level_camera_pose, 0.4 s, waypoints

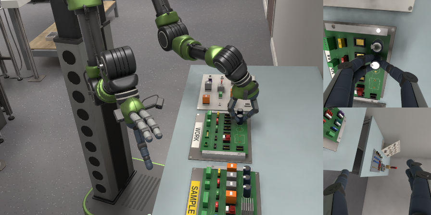R -68 530 636, 36 41 -84, 16 -91 -38, 126, tips 0 -75 146, 12 74 147, -12 74 147. L 229 741 1042, -8 100 2, 98 8 -19, 10, tips 0 14 144, 12 -15 146, -12 -12 146. Base. Camera 787, -4 54 84, 100 8 0
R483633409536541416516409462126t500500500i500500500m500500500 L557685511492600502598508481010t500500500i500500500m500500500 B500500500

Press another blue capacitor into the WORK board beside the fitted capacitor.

R483632409 L557684511492600502598508481000t500482492i500517493m500515494
